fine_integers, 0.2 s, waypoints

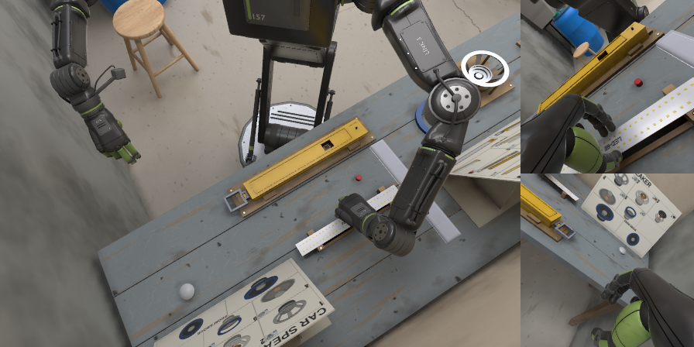R 460 -333 156, 0 0 -100, 71 70 0, 42, tips 15 18 124, 23 75 125, 6 75 125, -10 41 66, -21 39 60. L 473 293 41, -1 -1 -100, 71 70 -1, 26, tips 15 -23 125, 23 -64 125, 6 -64 126, -10 -40 66, -21 -39 59. Base. Camera 743 180 951, -34 -17 -93, -25 96 -8
46048,-33259,15591,-12074,-28935,-33,4196,1483,1818,12384,2346,7498,12498,641,7530,12536,-982,4059,6628,-2104,3872,5974,47327,29261,4071,-12099,-28964,135,2603,1502,-2337,12460,2333,-6434,12513,627,-6447,12554,-966,-4004,6580,-2144,-3892,5924,0,0,0

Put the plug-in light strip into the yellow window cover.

46062,-33253,15587,-12075,-28936,-20,4199,1469,1829,12384,2342,7490,12499,640,7535,12534,-986,4067,6646,-2075,3869,5970,47327,29279,3961,-12098,-28958,131,2386,1509,-2357,12455,2331,-6462,12506,627,-5842,12556,-968,-4007,6590,-2126,-3892,5931,-7,2,0
